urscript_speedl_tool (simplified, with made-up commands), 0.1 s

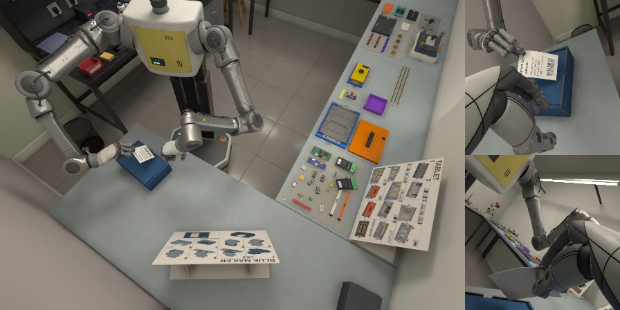R -455 913 521, 65 71 28, 65 -71 27, 0, tips 19 47 123, 20 57 123, 7 49 67, -11 46 60. L -256 916 497, 2 100 1, 100 -2 -9, 38, tips 14 -24 134, 26 -77 136, 7 -77 135, -11 -43 72. Base. Camera 1092, 0 87 49, 100 0 0

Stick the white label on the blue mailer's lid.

right: speedl(in_tool([0.003, -0.066, 0.023, 0.00, 0.00, 0.00]), a=5)
right: rq_move(255)
right: set_thumb([0.000, 0.000, 0.000])
right: set_index([0.000, 0.000, 0.000])
right: set_middle([0.000, 0.000, 0.000])
right: set_ring([0.000, 0.000, 0.000])
left: speedl(in_tool([0.001, -0.104, 0.040, -0.04, -0.08, 0.46]), a=5)
left: rq_move(161)
left: set_thumb([0.000, 0.000, 0.000])
left: set_index([0.000, 0.000, 0.000])
left: set_middle([0.000, 0.000, 0.000])
left: set_ring([0.000, 0.000, 0.000])
set_base([0.000, 0.000, 0.00])
